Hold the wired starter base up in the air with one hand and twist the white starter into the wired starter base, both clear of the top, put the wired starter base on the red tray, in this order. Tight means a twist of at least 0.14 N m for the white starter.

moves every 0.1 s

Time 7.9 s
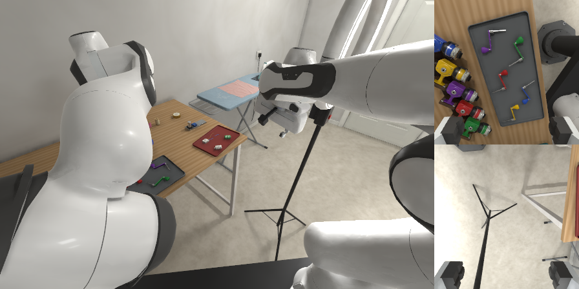C539 R553605398487599501436491576080e574536280 L423593388512599506553498415080e460557275

L500500500500500500460
L505503503502505500460
L512508509505514501460
L522515516510524502500
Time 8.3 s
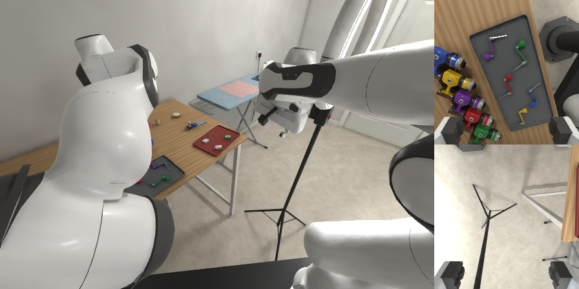C539 R553605398487599501436491576080e574536280 L427596391512599509539504408069e460557274

L531521522514533503500e500500491
L537524525515538505471e500500494
L540525527515539507500e498498498
L540524528515538507500e497497503
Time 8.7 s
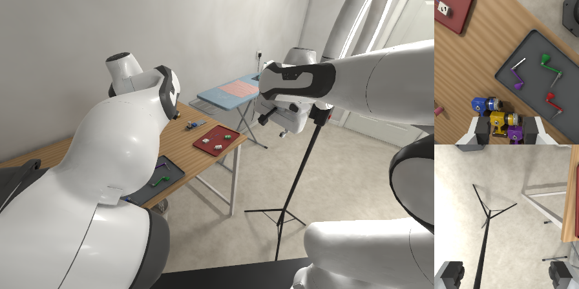C539 R553605398487599501436491576080e574536280 L443606402514597522481525405030e459556272

L541523528515536508500e498498508
L540524528514536510500e499499512
L540524527513536511500e500500517
L540524528512535511500e501502521
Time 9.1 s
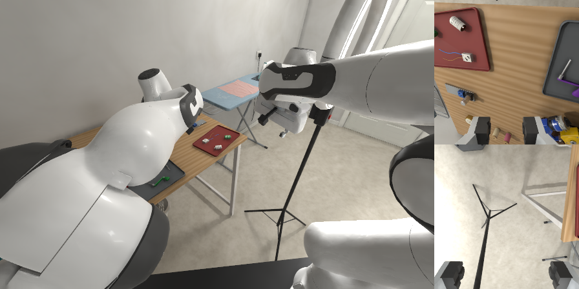C539 R553605398487599501436491576080e574536280 L461617414515593532430533436030e458555278

L541524527510535512500e504506525
L540524527509536514500e507510527
L539524527509538515500e508514528
L538525526507539515500e509517530
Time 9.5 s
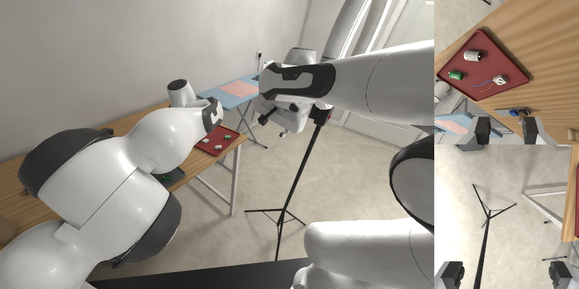C539 R553605398487599501436491576080e574536280 L476626424514593535404521482030e460559290

L537525525504539515500
L533525523502539515500
L529524520500540515500
L525522517497540514500
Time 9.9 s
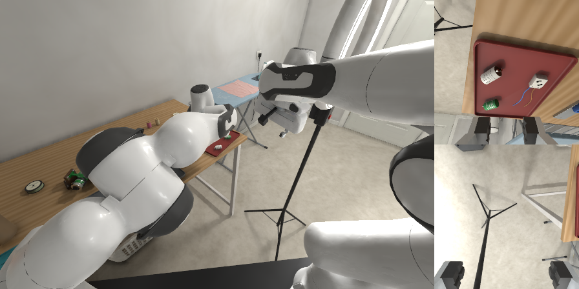C539 R553605398487599501436491576080e574536280 L493639435510596527413495549030e463569304

L522521515494540513500
L516520512491540512500
L512519508488540510500
L507515505488534508500
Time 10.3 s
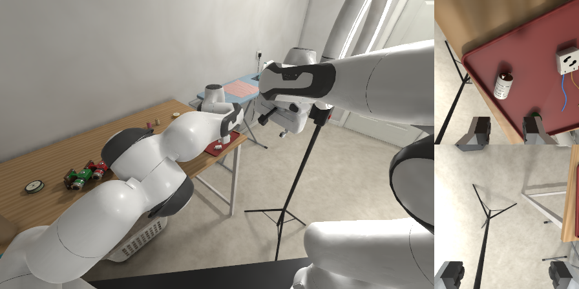C539 R553605398487599501436491576080e574536280 L500647439503600508459494591030e461579320

L503512503490525506500
L501507501494515503500
L500503501497506500500
hold
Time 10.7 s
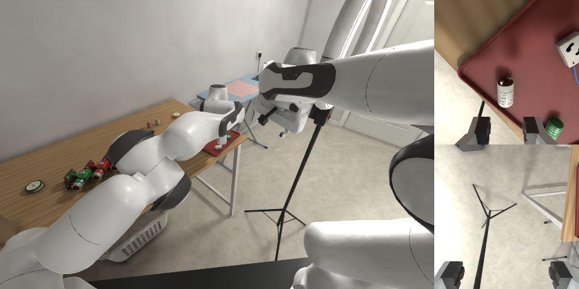C539 R553605398487599501436491576080e574536280 L500649440500600500477500597030e458586328

hold
L500501500500499500470
L501505500
L501510499
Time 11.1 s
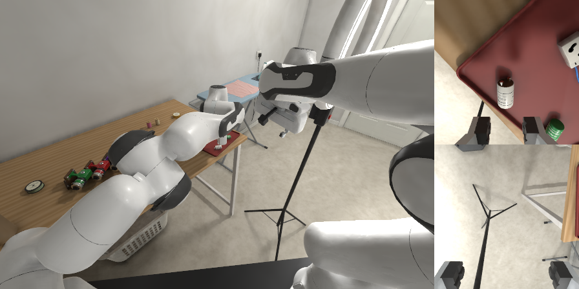C539 R553605398487599501436491576080e574536280 L501650440500600500477500597030e459586328

L502514498
L502514499
L501512499
L499510500
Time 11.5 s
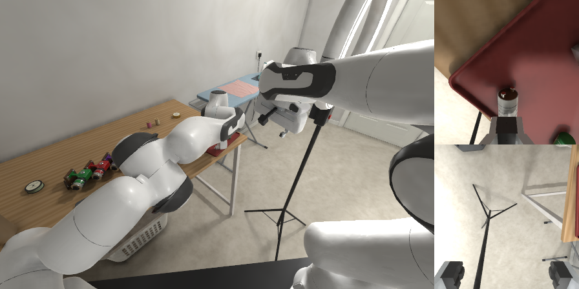C539 R553605398487599501436491576080e574536280 L501657439500600500477500597000e460588328

L500507500
L500506500
L500502502
L499501503
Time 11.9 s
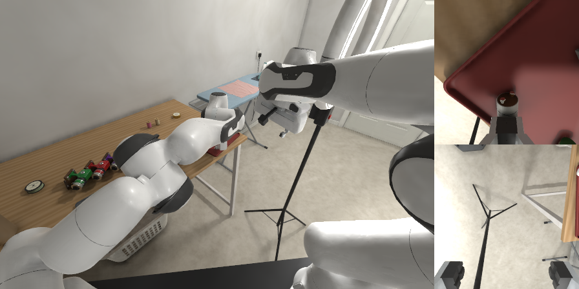C539 R553605398487599501436491576080e574536280 L501658440500600500477500597000e460589328

L499502504
L499501503
L499499502
L500497501
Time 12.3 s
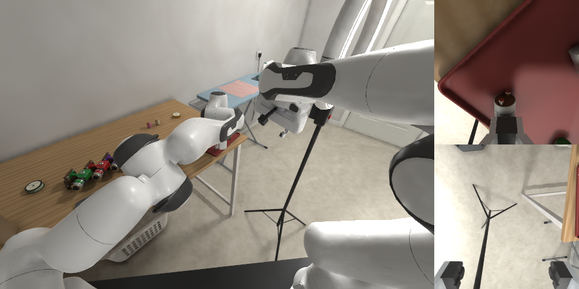C539 R553605398487599501436491576080e574536280 L501658441500600500477500597000e459590329

L503496500
L506497500500500500528
L507498501
L506499501
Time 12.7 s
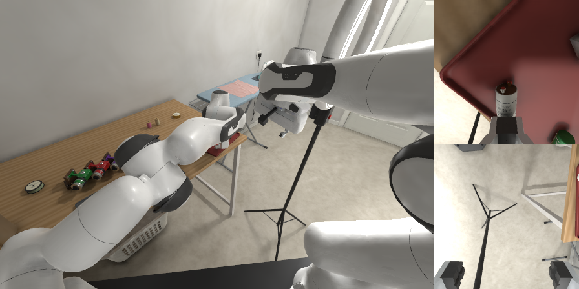C539 R553605398487599501436491576080e574536280 L503657441500600500477500597000e459591330

L503499501
hold
hold
hold
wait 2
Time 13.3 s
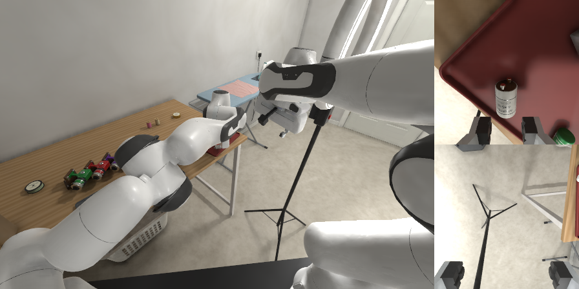C539 R553605398487599501436491576080e574536280 L504657441500600500477500597028e459592330

L500504500
L500509500
L500511499
L501509500
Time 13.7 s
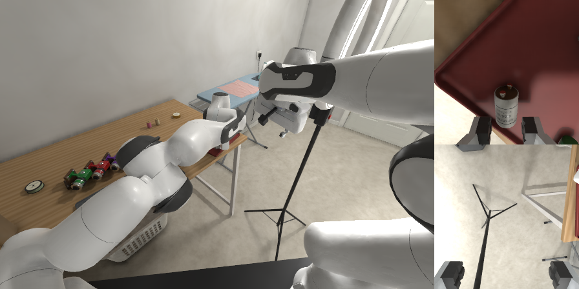C539 R553605398487599501436491576080e574536280 L504660441500600500477500597028e459593330

L501505500
hold
hold
L500499500500500500472
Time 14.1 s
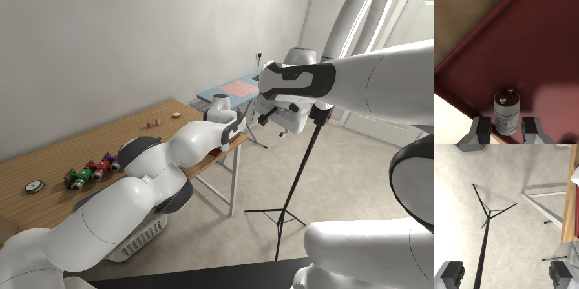C539 R553605398487599501436491576080e574536280 L504661441500600500477500597028e459593330

hold
hold
hold
hold
hold
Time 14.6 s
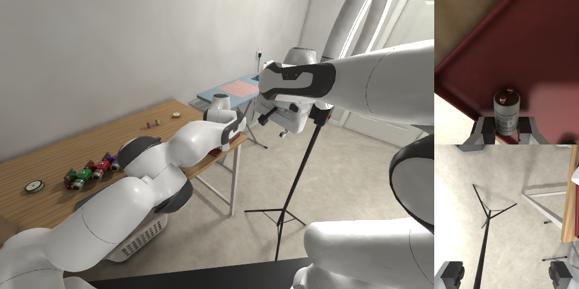C539 R553605398487599501436491576080e574536280 L504661441500600500477500597019e459593330

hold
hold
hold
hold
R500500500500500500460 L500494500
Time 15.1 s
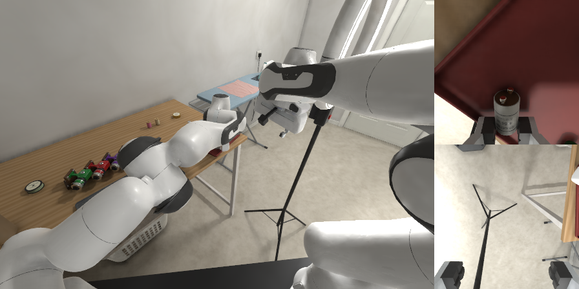C539 R553605398487599501436491576080e574536280 L504661441500600500477500597019e459593330

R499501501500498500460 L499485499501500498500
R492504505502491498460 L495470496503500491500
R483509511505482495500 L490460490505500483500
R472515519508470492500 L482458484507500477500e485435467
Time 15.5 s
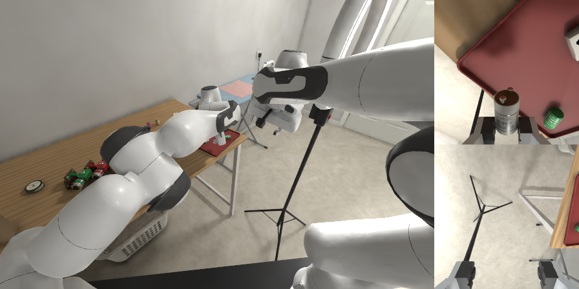C539 R548608402492600503421492561048e574535283 L501647438519598505477499597020e459580324

R464519525510462491474 L476463478507500475500
R459522529510459489500 L471469475506500476500
R458521529509458487500 L469472472505500477500
R457521530507459486500 L467475471505500478500
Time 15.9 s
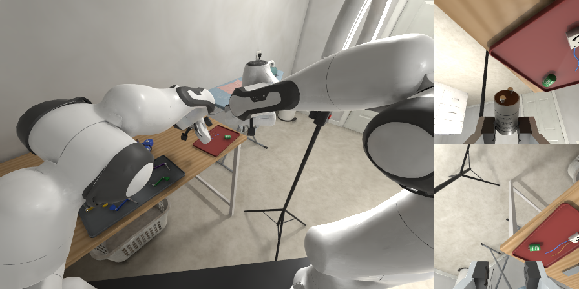C539 R531617414504599514400504501033e574535298 L488633427553583515476497597019e444554310

R456520530506460486500 L465476471505500480500
R457520530505460485500 L466477471504500481500
R457520530504460484500 L465477471503500481500
R457520529502461482500 L464478471504501481500
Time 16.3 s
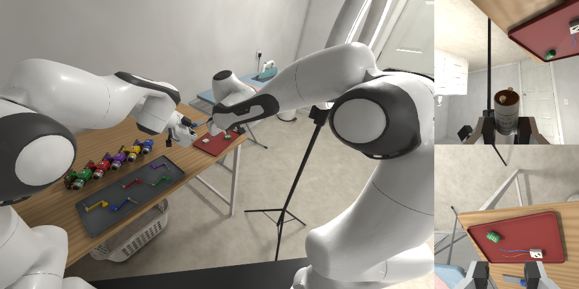C539 R512626428516595525422528444033e572540320 L472622414575562522475496597019e421540299

R458521529501461481500 L464479471504501482500
R459521528500461480500 L464478470504501482500e441492476
R462521527498461478500 L464478470504501482500
R465522525497462477500 L463477471504501482500
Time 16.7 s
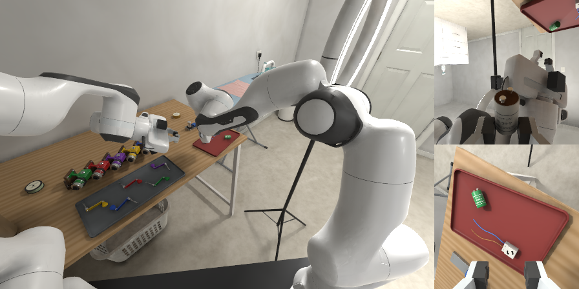C539 R495635440528589536479542412033e564553339 L457613400589537526474496596019e394536288

R468522523496463476500 L463478471504501481500e447507469
R472522519495464475500 L463477471505501481500e452511466
R476522516494465474500 L463476470505501481500e456515465
R482522514493466472500 L462475471505501480500e460518463
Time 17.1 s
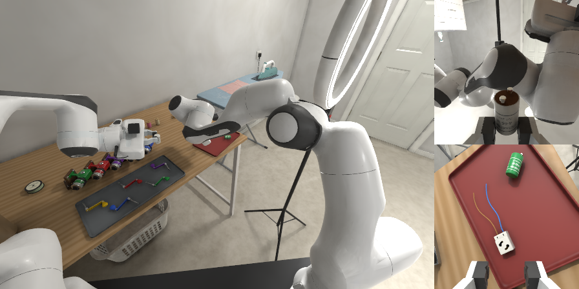C539 R483644448538581545544527414033e553567350 L441603387596508528473496596019e372541273

R487522510492468472500 L464475472505501480500e467520465
R492518506493474477500 L471479477504502484500
R496513504495482483500 L478484484503501489500
R499506503498491491500 L488492493502501494500
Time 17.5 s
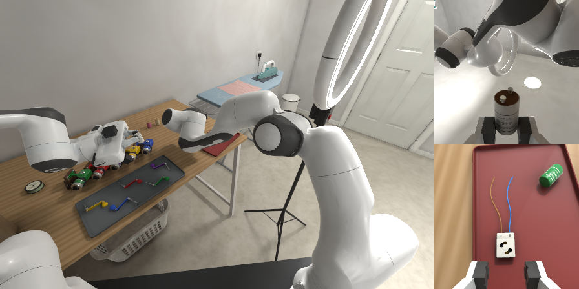C539 R480651451545572552575500434033e546576353 L430596378595486527472497596019e360549260

R499502501 L495497499
hold
hold
hold
L500500500
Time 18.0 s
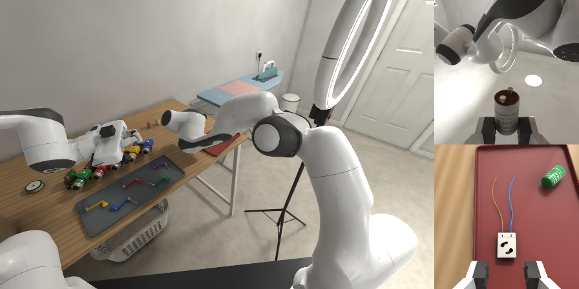C539 R480652451545572552576500435033e546577353 L429595378595485526473496596019e359549260

hold
R501500500
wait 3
R502506503
R504513505
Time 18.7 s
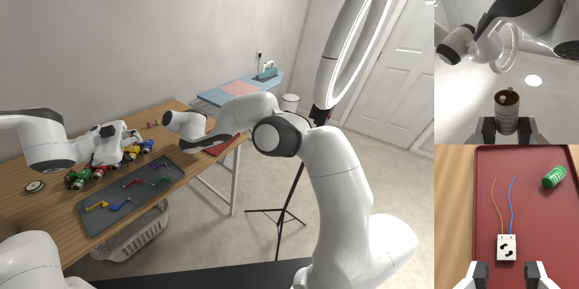C539 R480652451545572553576500435033e546577353 L429595378595485526473496596019e359549260

R505519505
R503518504
R501515502
R500511500
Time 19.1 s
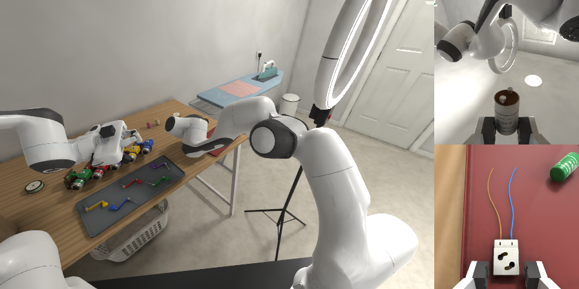C539 R482661453546572552576500435033e545580355 L429595378595485526473497596019e359549260

hold
R499501500
R500501500500500500467
hold
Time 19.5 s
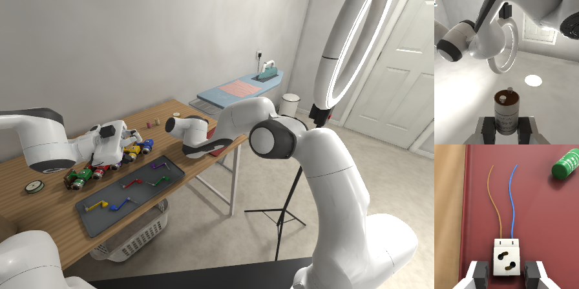C539 R482661453545572552576500435033e545581355 L429595378595485526473496596019e359549260

hold
hold
hold
hold
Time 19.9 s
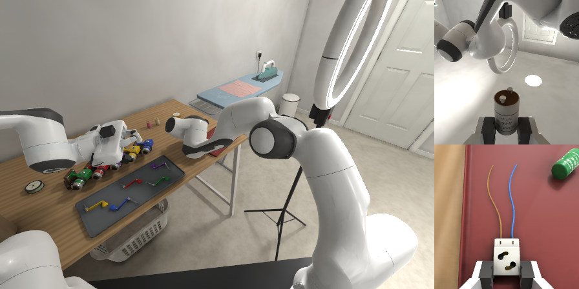C539 R482661453545572552576500435024e545581355 L429595378595485526473496596019e359549260

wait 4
R499500500
hold
hold
hold
R500493499500499500500
R499485498499498500500
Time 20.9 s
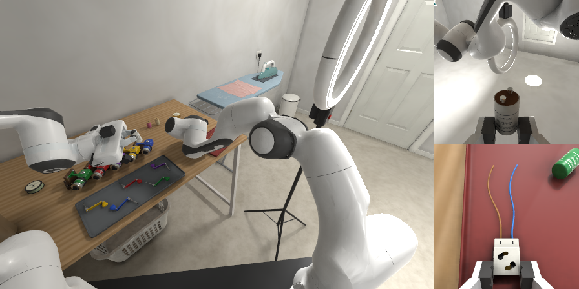C539 R482661452545572553576500435024e545580354 L429595378595485526473497596019e359549259

R495475494496493500500
R492470489493487500500
R490471486491481501500
R488477484489478501500
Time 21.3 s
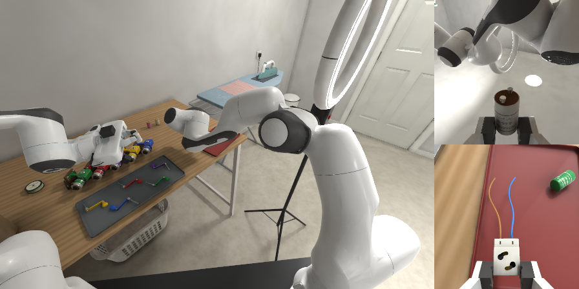C539 R478648448535577554587495451024e550571351 L429595378595485526473496596019e359549260

R487481483489477500500
R485480480490476501500e519483495
R484479477492476501500e519483494
R483480476493476501500
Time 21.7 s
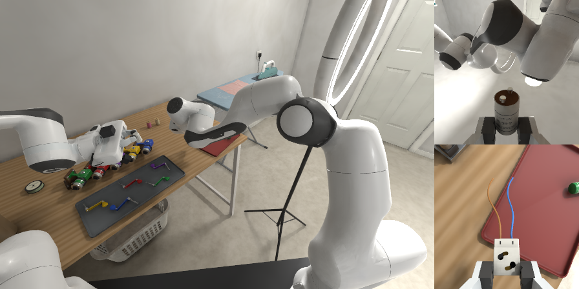C539 R472640439515584552599490487024e558562348 L429595378595485526473496596019e359549260

R480480474494475501500
R481480473495475501500
R480479472496475502500
R479479471497474502500
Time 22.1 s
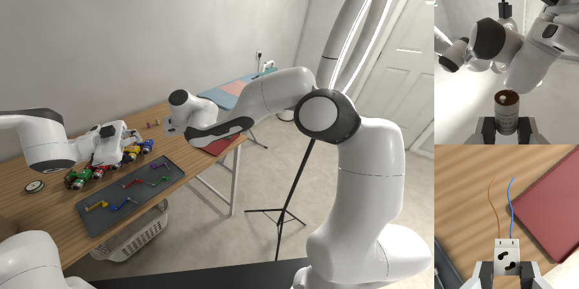C539 R463630428494588548596492527024e564556344 L429595378595485526473496596019e359549260

R479479471498474502500
R478479470499475502500
R478479470500475502500
R478479470502474503500 L500500502
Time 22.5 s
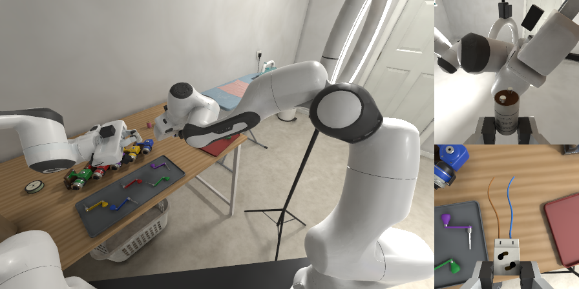C539 R455622416477588542581493558024e569552340 L429595378595485526473496596019e359549260

R479478471503475504500 L498499510
R479478472503475504500e513501504 L497499519e506492520
R480479473505475504500 L497499527e510489529
R482480476505476505500 L501498531e511490533
